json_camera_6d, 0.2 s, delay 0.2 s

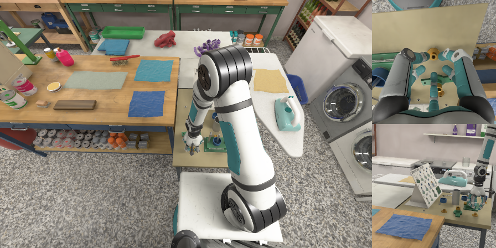R 40 135 943, 0 54 84, -51 -73 46, 41, tips 0 -28 147, 27 -9 147, 17 23 147, -17 24 147, -27 -9 146. Base. Camera 938, 0 -54 -84
{"arm": {"position": [0.040, 0.135, 0.943], "rotation": [-0.862, 0.427, -0.273, -0.507, -0.727, 0.464], "gripper": 0.041, "thumb": [0.000, -0.028, 0.147], "index": [0.027, -0.009, 0.147], "middle": [0.017, 0.023, 0.147], "ring": [-0.017, 0.024, 0.147], "little": [-0.027, -0.009, 0.146]}, "base": [0.000, 0.000, 0.000]}

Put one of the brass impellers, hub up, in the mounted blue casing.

{"arm": {"position": [0.041, 0.141, 0.954], "rotation": [-0.879, 0.400, -0.259, -0.476, -0.747, 0.463], "gripper": 0.032, "thumb": [0.000, -0.022, 0.147], "index": [0.022, -0.007, 0.147], "middle": [0.014, 0.019, 0.147], "ring": [-0.014, 0.020, 0.147], "little": [-0.023, -0.008, 0.147]}, "base": [0.000, 0.000, 0.000]}
